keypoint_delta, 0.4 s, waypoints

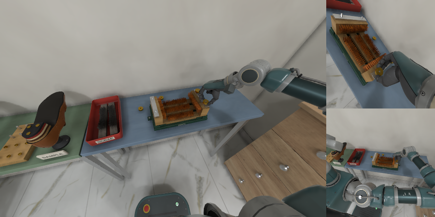R 214 382 389, 0 100 -1, -65 0 76, 21, tips 13 30 124, 25 64 125, 5 66 125, -10 42 57, -22 41 52. Base. Camera 1300, 0 75 66, 100 0 0

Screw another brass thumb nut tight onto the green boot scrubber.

R498500500475499506528499495t508521493i497491498m500489496r500501499l500500500 B500500500
